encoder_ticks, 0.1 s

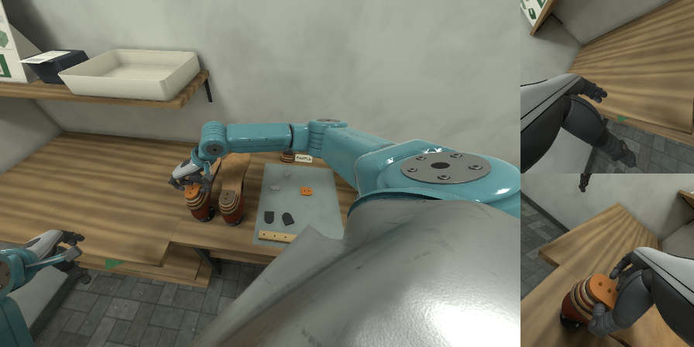R joints 62 41 -68 103 60 -58 20, 495 -109 164, -7 7 -100, 76 65 -1, 33, tips 16 14 109, 16 80 110, 6 44 70. L joints 25 9 -15 120 4 -101 17, 482 184 187, 0 0 -100, -100 0 0, 96, tips 15 12 123, 21 -106 124, 4 -106 125. Torso joints 358. Base. Head -42 49. Camera 109 -52 629, 48 -44 -76, -67 -74 0
2753,2516,1271,3222,2728,1393,2272,33,16,14,109,16,80,110,6,44,70,2329,2150,1881,3410,2093,904,2246,96,15,12,123,21,-106,124,4,-106,125,358,0,0,2048,1566,2608

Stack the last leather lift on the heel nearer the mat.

2758,2519,1274,3227,2732,1386,2275,33,16,13,109,16,80,109,6,44,74,2329,2150,1881,3410,2093,904,2246,96,15,12,123,21,-106,124,4,-106,125,358,0,0,2048,1568,2608
